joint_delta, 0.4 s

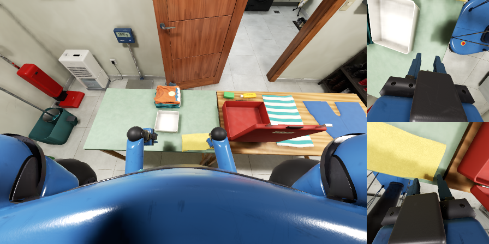R joints -11 -19 121 -8 -96 -19, 340 -198 908, 13 -12 -98, 47 -87 16, 45. L joints 0 -21 129 10 -94 -88, 353 178 949, 25 -17 -95, -97 -2 -25, 34. Torso joints 787. Base. Head 0 63. Camera 93 0 1692, 45 0 -89, 0 -100 0

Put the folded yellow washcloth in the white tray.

R525530484523463621503 L688586452571396347500 B500500500 E500500
